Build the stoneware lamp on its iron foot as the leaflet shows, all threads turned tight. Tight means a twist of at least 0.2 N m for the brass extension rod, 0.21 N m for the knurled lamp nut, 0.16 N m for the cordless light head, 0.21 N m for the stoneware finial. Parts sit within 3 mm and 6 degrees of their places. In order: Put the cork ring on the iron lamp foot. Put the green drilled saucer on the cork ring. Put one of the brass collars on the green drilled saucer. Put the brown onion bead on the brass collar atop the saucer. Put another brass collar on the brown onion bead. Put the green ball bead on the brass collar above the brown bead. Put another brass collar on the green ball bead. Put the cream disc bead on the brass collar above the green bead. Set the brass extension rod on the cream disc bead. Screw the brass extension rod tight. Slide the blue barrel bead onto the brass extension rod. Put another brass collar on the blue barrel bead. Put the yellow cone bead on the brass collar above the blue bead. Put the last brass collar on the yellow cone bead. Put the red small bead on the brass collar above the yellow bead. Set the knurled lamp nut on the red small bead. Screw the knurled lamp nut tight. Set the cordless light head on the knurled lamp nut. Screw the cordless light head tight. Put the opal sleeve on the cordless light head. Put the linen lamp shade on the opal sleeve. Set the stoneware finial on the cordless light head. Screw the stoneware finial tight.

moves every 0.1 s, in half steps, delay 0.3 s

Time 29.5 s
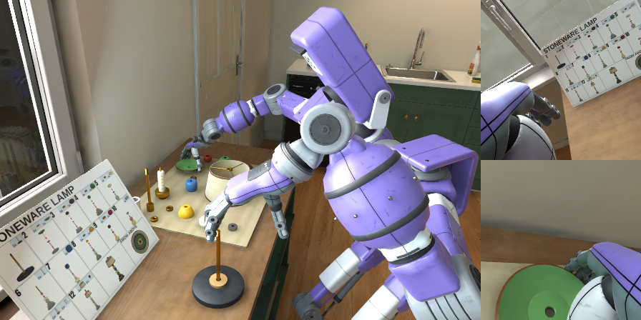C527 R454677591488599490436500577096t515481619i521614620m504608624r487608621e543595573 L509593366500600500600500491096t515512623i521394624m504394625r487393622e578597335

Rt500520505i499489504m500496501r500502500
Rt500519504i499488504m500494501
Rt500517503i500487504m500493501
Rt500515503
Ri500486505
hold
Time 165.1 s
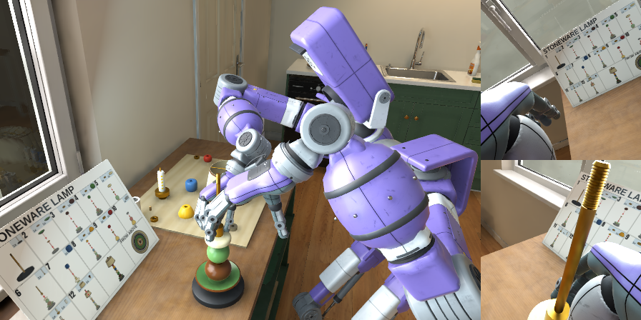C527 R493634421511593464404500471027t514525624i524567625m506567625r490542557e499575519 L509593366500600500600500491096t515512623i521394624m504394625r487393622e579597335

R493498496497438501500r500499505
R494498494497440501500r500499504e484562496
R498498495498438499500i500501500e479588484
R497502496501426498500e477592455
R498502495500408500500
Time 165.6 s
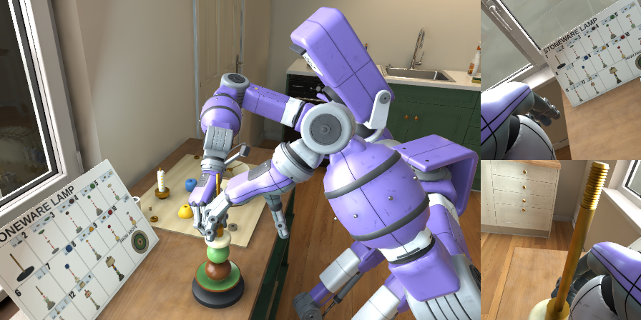C527 R493634421531592478443500418028t514525624i524568625m506568625r490541563e500577525 L509593366500600500600500491096t515512623i521394624m504394625r487393622e578597335

R500498491500398500500
R505500491500390500500
R505500491500386500500e500498349
R504502493502386501500e517478342
R505498496501416503500e520480383
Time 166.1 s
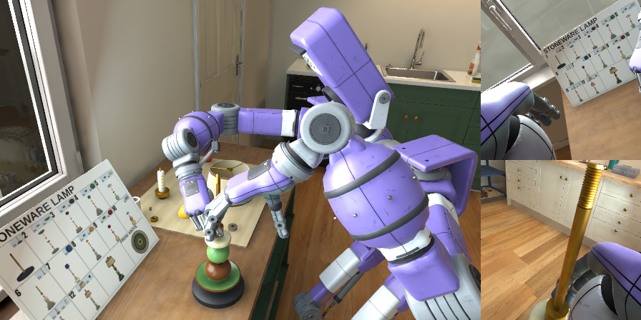C527 R493633420538592506515500401028t515525624i524569625m506568625r490540566e494596509 L509593366500600500600500491096t515512623i521394624m504394625r487393622e578597335

R504498497501462503500
hold
hold
hold
hold
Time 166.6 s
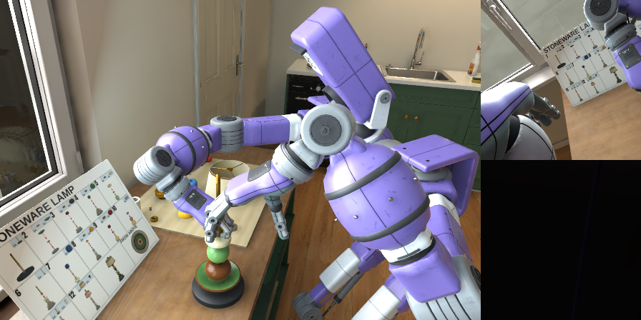C527 R493633420523592531582499442028t515525624i524569625m506568625r490540566e497595479 L509593366500600500600500491096t515512623i521394624m504394625r487393622e579597335

Rt500502500i500498500m500498500
R500500500500502500500t500504500i500497500m500496500
R500500500500504500500
R500500500500506500500t500503500i500497500m500496500
R500500500500510500500t500498500i500497500m500501500
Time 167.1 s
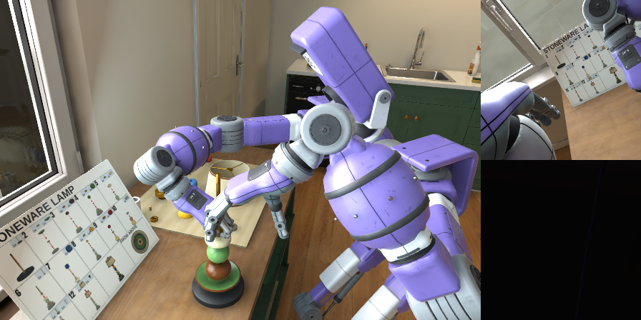C527 R493633420522592531582500443028t515526624i524568625m506568625r490540566e497595478 L509593366500600500600500491096t515512623i521394624m504394625r487393622e579597335

R497500501500520500500i500497500m500501500
R495500504500556500500i500496500e483500575
R494500506500592500500t501502500i500501500m500499500
R495500509500610500500t501508499i499499499m500496499r500500499
R497500510498612499500t501513497i499495498m500494498r500500497e510488647
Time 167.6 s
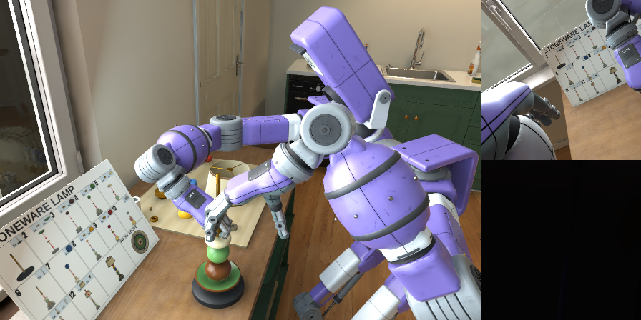C527 R493633420525592529576500435024t515527624i524564625m506566625r490540566e496595482 L509593366500600500600500491096t515512623i521394624m504394625r487393622e579597335

R501500507498602499500t501513497m500494498e518470620
R502498505498588499500i499492498m500494498r500500497e521458590
R502498505497580501500t502512497r500500497
R503498504497572501500e519448540
R503500504498566499500r500501497
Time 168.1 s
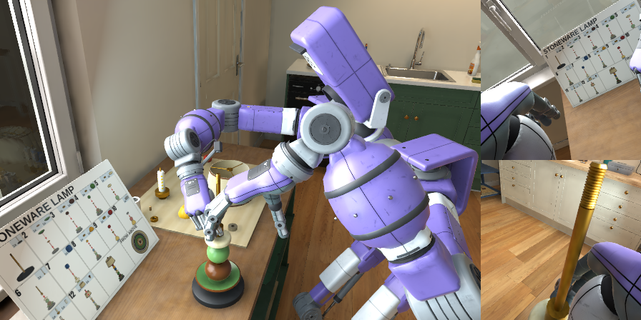C527 R493634421538592498493501400019t514530624i524564625m506564625r490540563e495592516 L509593366500600500600500491096t515512623i521394624m504394625r487393622e579596335

R503500502499564497500t503513496r500501497e511454509
R503500502501568498500
R503500502500572500500r500501498
R504500500499574502500e490488465
R504500500500588500500
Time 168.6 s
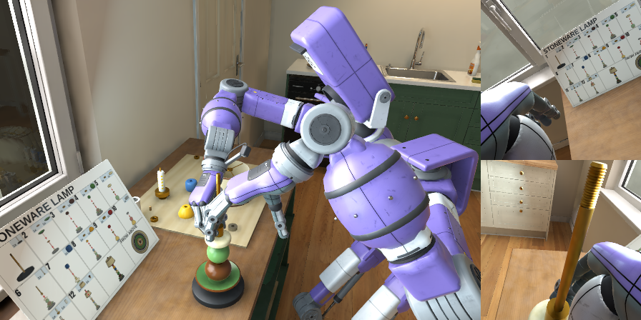C527 R493634421529592474432500427019t514530624i524564625m506563625r490541559e500579526 L509593366500600500600500491096t515512623i521394624m504394625r487393622e579597335

R504500497500604500500r500501499e482478389
R505500496500610500500
R505498496502610501500e497484357
R502498497502576501500
R501498498502532501500
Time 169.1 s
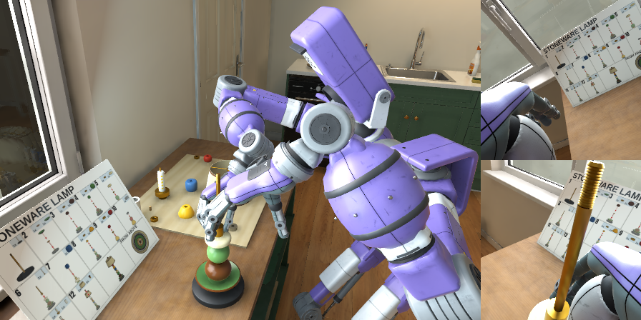C527 R494634421502592460400501496019t514529624i524563625m506563625r490542556e497575512 L509593366500600500600500491096t515512623i521394624m504394625r487393622e579597335

Rt506514497i499495499
hold
Rt504512497i499495499m500496499
R497498498502500501500t501505498i500498499m500498499
R497500498502498501500t499499500i500500499m500501500
